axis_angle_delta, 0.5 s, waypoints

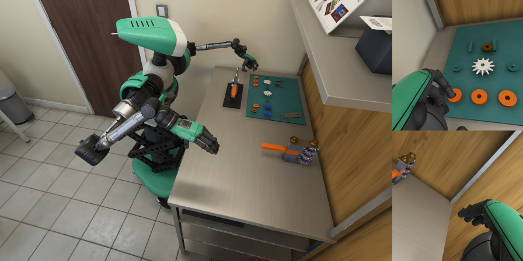R 413 -404 257, 31 1 -95, 95 1 31, 96, tips 15 -12 123, 21 106 124, 4 106 125, -13 107 122, -28 104 102. L 514 515 67, 16 -32 -93, -85 -53 3, 29, tips 16 -17 107, 16 -78 109, 6 -44 74, -10 -40 66, -21 -39 60. Base. Camera 539 -857 815, -21 67 -71, 96 29 -1

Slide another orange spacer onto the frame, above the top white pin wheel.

right position: 0.0 0.0 0.0; thumb: 0.0 0.0 0.0
left position: 3.1 5.5 -2.3; rotation: 0.13 0.01 0.99 16.1; gripper: 2.7; thumb: 0.0 -0.1 -0.1; index: 0.0 0.1 -0.1; middle: 0.0 0.0 0.1; ring: 0.0 0.0 0.0; little: 0.1 0.0 -0.1
base: 0.0 0.0 0.0
